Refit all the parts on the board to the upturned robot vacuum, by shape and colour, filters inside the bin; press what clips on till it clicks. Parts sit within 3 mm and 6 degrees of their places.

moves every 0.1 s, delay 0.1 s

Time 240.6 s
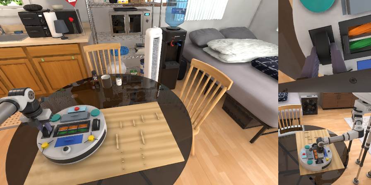C538 R381644355499600501598501518021e405575269

R500523499
hold
hold
R500511499
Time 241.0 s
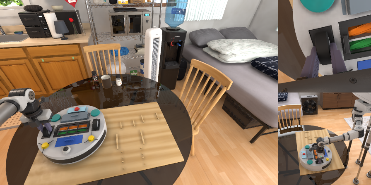C538 R381644355499600501598501518021e405575269

R500502499500500499512
R500500499
hold
hold
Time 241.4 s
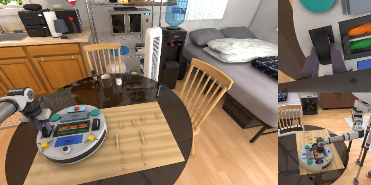C538 R381643354499600501598501518021e406574268

hold
hold
hold
hold
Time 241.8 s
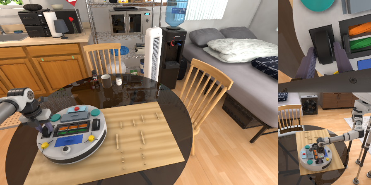C538 R381644354500600501598500518033e405574267

hold
hold
hold
hold
